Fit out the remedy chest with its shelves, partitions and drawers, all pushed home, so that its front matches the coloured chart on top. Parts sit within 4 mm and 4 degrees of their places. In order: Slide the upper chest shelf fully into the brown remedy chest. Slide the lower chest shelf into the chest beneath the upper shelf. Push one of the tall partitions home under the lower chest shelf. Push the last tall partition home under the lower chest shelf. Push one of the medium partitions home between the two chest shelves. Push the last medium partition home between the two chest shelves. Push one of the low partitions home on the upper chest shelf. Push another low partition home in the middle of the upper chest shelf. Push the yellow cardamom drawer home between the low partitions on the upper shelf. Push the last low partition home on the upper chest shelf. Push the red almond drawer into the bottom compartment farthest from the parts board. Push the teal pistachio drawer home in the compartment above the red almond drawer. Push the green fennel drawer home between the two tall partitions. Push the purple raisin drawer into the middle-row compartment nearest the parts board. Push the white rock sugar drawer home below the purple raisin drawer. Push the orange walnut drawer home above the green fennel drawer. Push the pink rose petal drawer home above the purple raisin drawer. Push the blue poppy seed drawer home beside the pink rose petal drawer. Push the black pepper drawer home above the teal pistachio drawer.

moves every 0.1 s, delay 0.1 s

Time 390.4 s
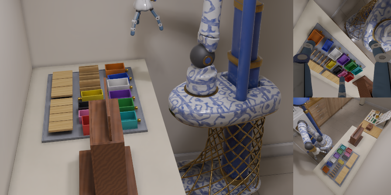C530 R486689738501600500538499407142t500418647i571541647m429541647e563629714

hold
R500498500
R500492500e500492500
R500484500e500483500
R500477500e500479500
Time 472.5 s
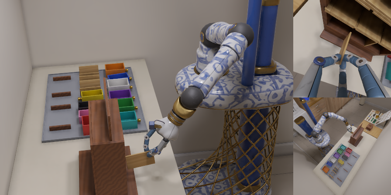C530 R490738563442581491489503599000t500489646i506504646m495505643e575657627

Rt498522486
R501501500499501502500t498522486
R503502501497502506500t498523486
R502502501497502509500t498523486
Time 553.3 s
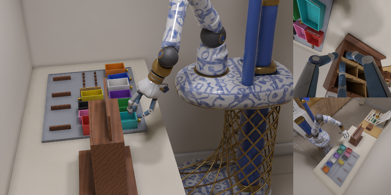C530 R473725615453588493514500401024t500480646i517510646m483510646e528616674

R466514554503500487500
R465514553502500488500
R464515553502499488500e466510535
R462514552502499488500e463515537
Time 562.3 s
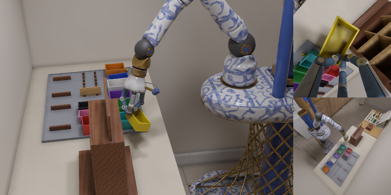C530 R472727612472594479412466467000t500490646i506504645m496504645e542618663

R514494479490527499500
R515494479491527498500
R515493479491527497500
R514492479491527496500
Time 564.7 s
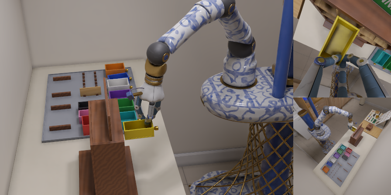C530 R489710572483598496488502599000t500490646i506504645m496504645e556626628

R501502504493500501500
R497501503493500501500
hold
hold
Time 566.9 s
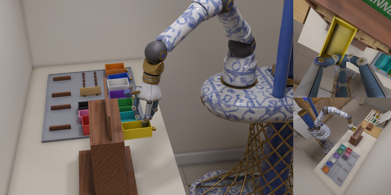C530 R486711572482598488487510599000t500491646i506504645m496505645e555625631

hold
hold
hold
hold
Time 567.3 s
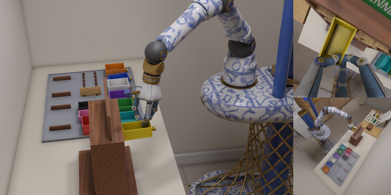C530 R486711572482598488487510599000t500491646i506504645m496505645e555625631

hold
R506499501499500500500
R511499502
R508499502
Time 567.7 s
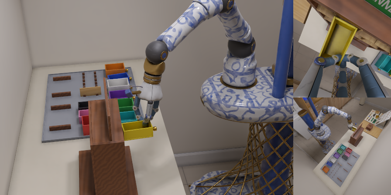C530 R487711572482597487487511599000t500491646i506504645m496505645e556624631

hold
R500500500
hold
hold
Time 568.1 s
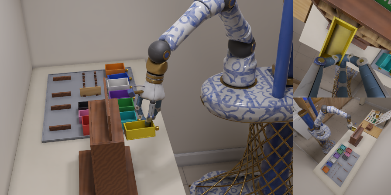C530 R489711572482597487487511599000t500491646i506504645m496505645e557623632

hold
R499500499498504499500
R498500499497508499500
R498500499
R499500500499502500500
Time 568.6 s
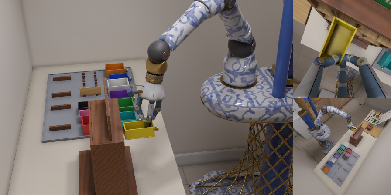C530 R488711572482597486493513599000t500491646i506504645m496505645e557623632

hold
hold
R500498500504500501500
R500497499508500501500
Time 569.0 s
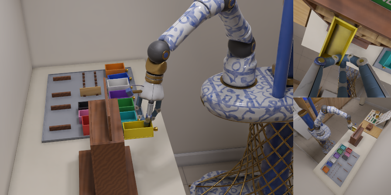C530 R488711572481597486495513599000t500491646i506504645m496505645e557624631

hold
R499499500502500500500
hold
hold
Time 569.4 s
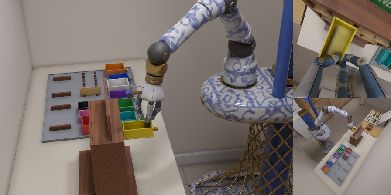C530 R488710572481598493495506600000t500491646i506504645m496505645e557625629

hold
R498500500
R496500499
R495500499
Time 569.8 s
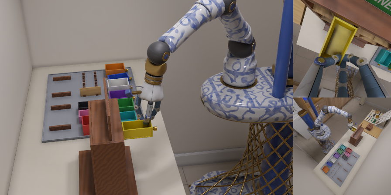C530 R487710572481598493495506600000t500491646i506504645m496505645e556626629

R494500500
R494499500
R494499499
hold
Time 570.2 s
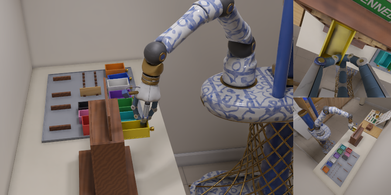C530 R485710572481598493495506600000t500491646i506504645m496505645e555627628

hold
hold
R494500498
R488500497
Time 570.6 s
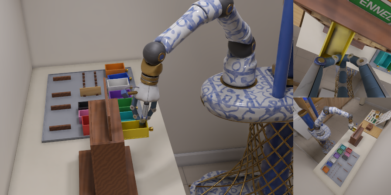C530 R483710571481598493495506600000t500491646i506504645m496505645e554628627

R485500497501499500500
R486500498t500516491i481489486m518487486
R490500498t500506497i493496496m507495496
R494500499t500499500i501500500m499500500
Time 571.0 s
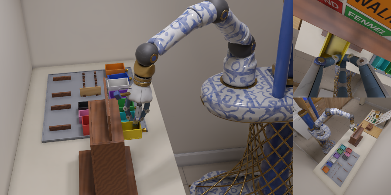C530 R477710570481598494494505600000t500490646i506505645m496505646e550632626

R496499500t500499500i501501500m499501500
R497499500t500499499i501501499m499501499
Rt500499499i501501499m498501499
Rt500495499i505502500m494503500
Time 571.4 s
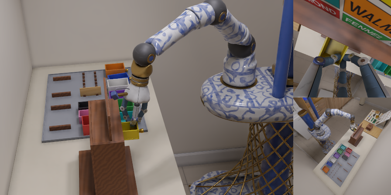C530 R476710570481598494494505600005t500487646i508506645m494507645e549633625

R500500501t500491500i507503501m491504501
R500499502t500493500i507503501m491503501
R502492502t500497501i505502501
R504485502500500502500
